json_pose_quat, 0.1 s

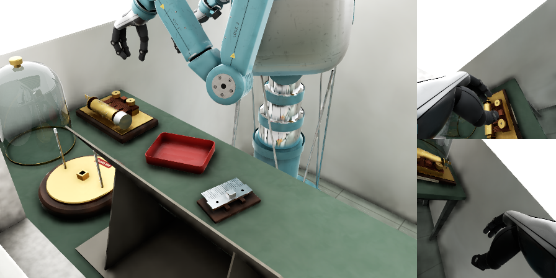R 323 -90 95, 0 0 -100, 100 0 0, 55, tips 15 12 124, 21 82 126, 4 82 125. L 403 186 185, 0 0 -100, -98 21 0, 33, tips 15 -23 124, 24 -71 126, 6 -71 125. Base. Camera -24 1139 617, 19 -80 -57, -98 -22 -1
{"right": {"position": [0.323, -0.090, 0.095], "rotation": [0.000, -0.707, -0.707, 0.000], "gripper": 0.055, "thumb": [0.015, 0.012, 0.124], "index": [0.021, 0.082, 0.126], "middle": [0.004, 0.082, 0.125]}, "left": {"position": [0.403, 0.186, 0.185], "rotation": [0.000, -0.630, 0.777, 0.003], "gripper": 0.033, "thumb": [0.015, -0.023, 0.124], "index": [0.024, -0.071, 0.126], "middle": [0.006, -0.071, 0.125]}, "base": [0.000, 0.000, 0.000]}

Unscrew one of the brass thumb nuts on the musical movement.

{"right": {"position": [0.323, -0.089, 0.095], "thumb": [0.015, 0.011, 0.124], "index": [0.021, 0.083, 0.126]}, "left": {"position": [0.405, 0.194, 0.170], "rotation": [0.001, -0.429, 0.903, 0.002], "gripper": 0.034, "middle": [0.007, -0.072, 0.125]}}
